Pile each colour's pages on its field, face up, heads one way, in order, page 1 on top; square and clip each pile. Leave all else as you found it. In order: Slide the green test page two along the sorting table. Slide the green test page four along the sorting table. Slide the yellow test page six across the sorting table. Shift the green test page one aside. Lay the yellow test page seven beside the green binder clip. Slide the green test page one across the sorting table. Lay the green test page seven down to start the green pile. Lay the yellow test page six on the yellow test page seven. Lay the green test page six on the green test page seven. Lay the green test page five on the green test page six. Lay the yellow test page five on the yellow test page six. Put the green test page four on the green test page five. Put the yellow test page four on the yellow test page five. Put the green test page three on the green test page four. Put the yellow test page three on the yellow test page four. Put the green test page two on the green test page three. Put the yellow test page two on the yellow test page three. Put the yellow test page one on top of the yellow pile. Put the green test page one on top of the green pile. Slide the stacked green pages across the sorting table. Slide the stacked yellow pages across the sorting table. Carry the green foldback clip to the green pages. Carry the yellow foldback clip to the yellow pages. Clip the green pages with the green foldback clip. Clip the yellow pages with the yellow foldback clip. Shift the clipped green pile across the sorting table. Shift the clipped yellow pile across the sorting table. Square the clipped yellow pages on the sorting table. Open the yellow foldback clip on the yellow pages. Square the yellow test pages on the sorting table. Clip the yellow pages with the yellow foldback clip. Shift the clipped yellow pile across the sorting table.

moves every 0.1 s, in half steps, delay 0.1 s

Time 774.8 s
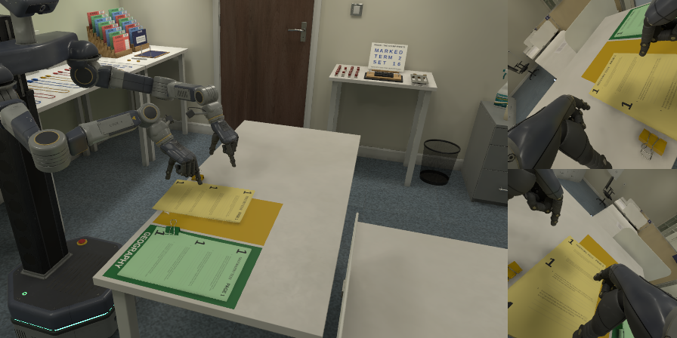C527 R446661546498600493597500476069t515488623i516601625m506544574r491540566l479539560e364616500 L474662591494600505424492565072t515512623i515394624m506457574r490460566l479461560e407618664

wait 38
Lt504498501i500498499
Lt529481502i502488495m499498514r500499503l500500501
Lt555451492i506479489m498475543r499494530l500501511
Lt556423472i509468478m498425546r494455554l493482538
Lt524410455i509477482m499395512r489411538l482441539
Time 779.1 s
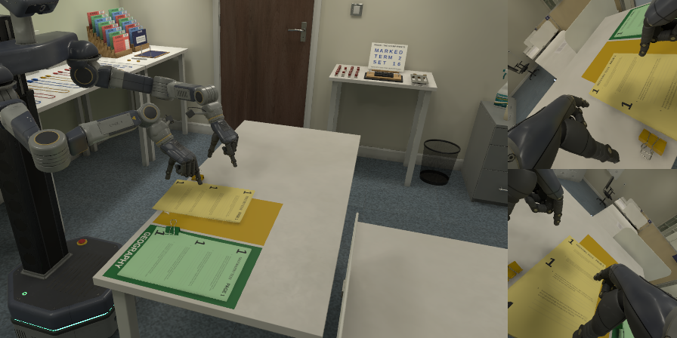C527 R446661546498600493597500476070t515488623i516602625m506544574r491540566l479539560e364616500 L474662591494600505424492565061t544495625i517383619m505455592r491461573l479462562e407618664

Lt490428459i506484486m500415485r490408506l480420514
Lr499441483l487438492
Lt486486494i501500499m500494495l494473486
Lt497502504i499536516m500518512r502498499l498494495
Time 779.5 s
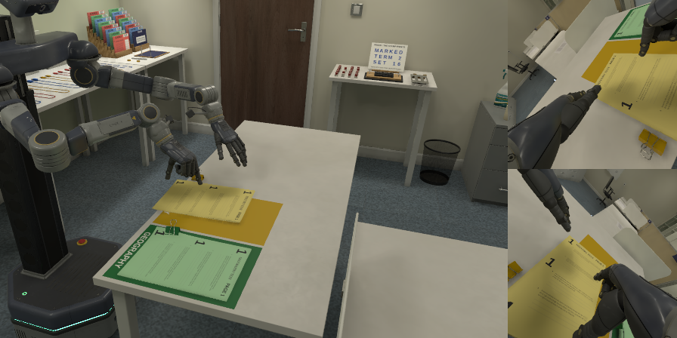C527 R446661546498600493597500476070t515488623i516602625m506544574r491540566l479539560e364616500 L474662591493600505424492565031t565402577i526362603m504350605r479366608l460388594e407618664

Lt496514514i496582503m500574519r504543517l500514509
Lt488524521i495591464m501604482r508591498l512559510
Lt476531520i496558446m501585447r508592459l519579479
Lt480522512m501540446r505555438l516561454
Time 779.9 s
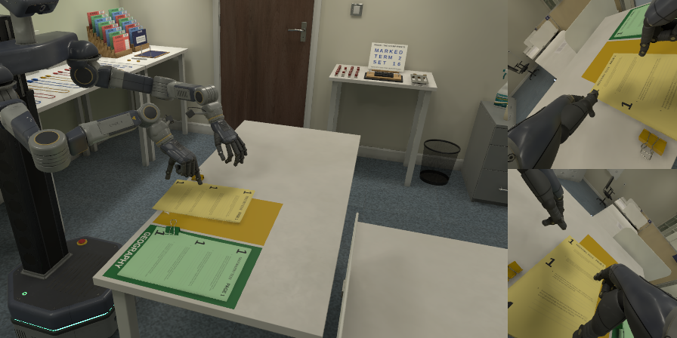C527 R446661546498600493597500476070t515488623i516602625m506544574r491540566l479539560e364616500 L474662591494600505424492565000t556412590i522442607m504421622r485407621l462403602e407618664

Lt486513506l510523456
Lt496504501i500500494m500500493
Lt498502500i500499496m500499494l501499494
R497498501501500498500t500506501i499498500 L496498500500502500500t499501500r500500499
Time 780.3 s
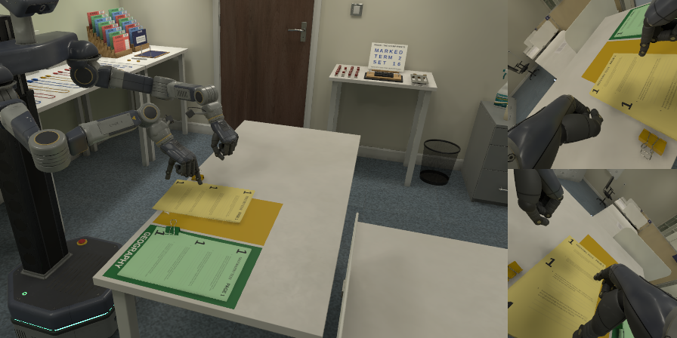C527 R446661546498600493597500476070t515488623i516602625m506544574r491540566l479539560e364616500 L474662591494600505424492565000t536433602i521459566m505461568r490462560l478463557e407618664

R483500514499498487500t500517502i499489501 L488500501496512498500t499501500
R465504530497494472500t500517501i500489500 L479502502493524497500
R456504540496494465500t500514500i500493499 L473502501491530496500
R455504543496494465500t500512500i500493499e479528488 L473502501490532498500
